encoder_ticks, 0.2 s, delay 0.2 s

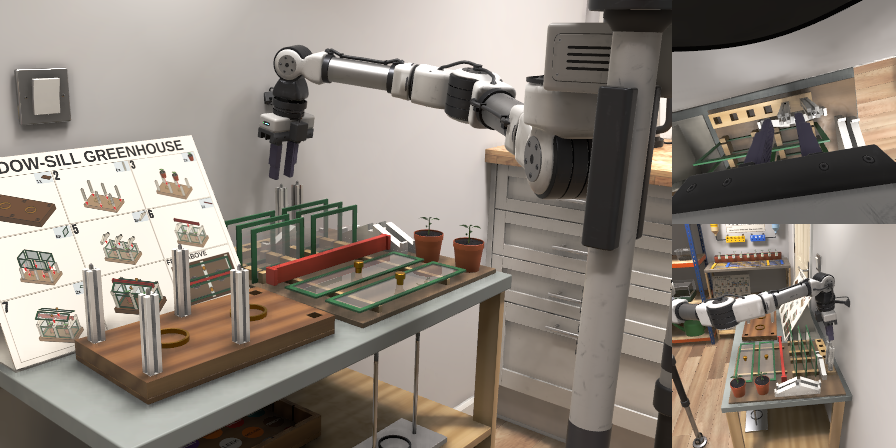R joints 42 98 -86 64 92 -88 23, 911 -104 166, 17 0 -99, -1 -100 0, 30. Torso joints 603. Base. Camera -202 957 446, 65 -72 -25, -74 -67 1
2520,3166,1068,2773,3094,1047,2311,30,603,0,0,2048

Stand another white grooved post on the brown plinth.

2527,3126,1053,2796,3059,1078,2325,30,603,0,0,2048
